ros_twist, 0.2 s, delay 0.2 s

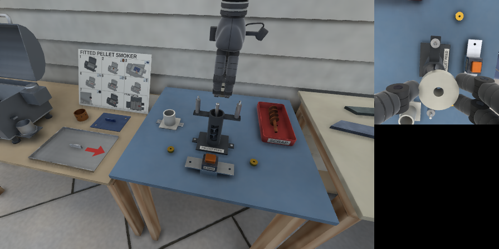R 605 106 259, 0 -1 -100, -99 -17 0, 43, tips 0 -33 177, 15 33 178, -15 33 178. Base. Camera 133 30 508, 70 28 -65, 37 -93 0

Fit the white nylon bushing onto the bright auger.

twist: {linear: {x: -0.002, y: 0.004, z: -0.042}, angular: {x: 0.00, y: 0.00, z: 0.00}}
gripper: {position: 0.028}
thumb: {thumb_x: 0.000, thumb_y: 0.000, thumb_z: 0.000}
index: {index_x: 0.000, index_y: 0.000, index_z: 0.000}
middle: {middle_x: 0.000, middle_y: 0.000, middle_z: 0.000}
cmd_vel: {linear: {x: 0.000, y: 0.000}, angular: {z: 0.00}}
